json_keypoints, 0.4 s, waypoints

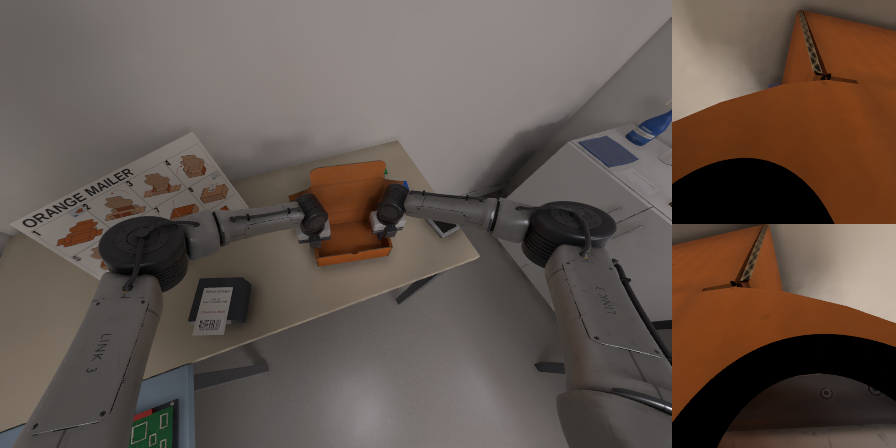R 541 -214 24, 0 0 -100, 1 -100 0, 10. L 545 6 23, 0 0 -100, 0 -100 0, 9. Base. Head -9 60. Camera 226 -11 679, 49 -8 -87, -16 -99 0
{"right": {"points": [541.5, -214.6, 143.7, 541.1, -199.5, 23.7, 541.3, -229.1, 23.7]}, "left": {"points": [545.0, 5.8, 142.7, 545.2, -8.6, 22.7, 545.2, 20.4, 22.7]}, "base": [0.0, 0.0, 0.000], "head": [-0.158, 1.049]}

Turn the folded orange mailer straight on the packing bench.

{"right": {"points": [585.3, -209.5, 142.7, 583.3, -195.3, 22.7, 587.7, -223.5, 22.7]}, "left": {"points": [556.1, 7.1, 142.9, 557.7, -2.5, 22.9, 554.8, 17.3, 22.9]}, "base": [0.4, 0.0, 0.000], "head": [-0.164, 1.049]}
